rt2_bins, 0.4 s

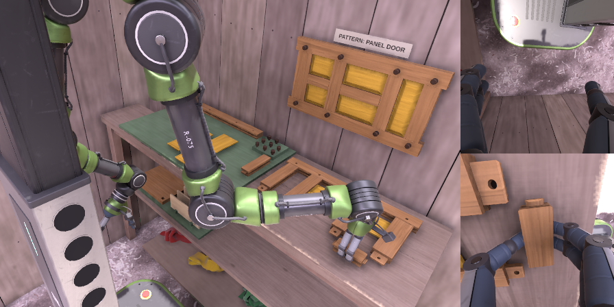R 435 -531 874, -3 1 -100, -100 0 3, 26, tips 0 -21 144, 12 22 146, -12 23 146. L 110 220 619, -17 0 -98, -98 0 17, 126, tips 0 75 145, 12 -74 147, -12 -74 147. Base. Camera -263 -681 1574, 63 56 -54, 69 -73 5

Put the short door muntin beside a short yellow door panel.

0 128 128 127 128 128 128 232 128 128 128 128 128 128 128 128 128 128 128 128 128 128 128 0 128 128 128 128 128 128 128 128 128 128 128 128
